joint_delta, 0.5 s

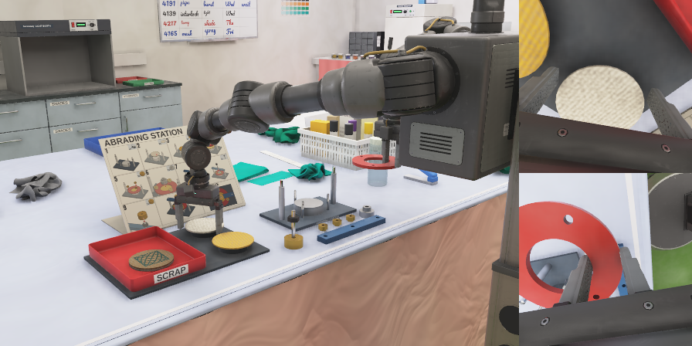R joints 103 32 -112 130 -71 -2 99, 407 -212 173, 0 0 -100, -100 6 0, 35. L joints 81 13 -121 30 -64 23 51, 669 319 37, 0 0 -100, 90 44 0, 110. Torso joints 787. Base. Camera -500 1137 596, 72 -64 -28, -67 -74 -2

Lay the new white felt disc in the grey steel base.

R501501500502500498502488 L498484485476501518499482 B500500500
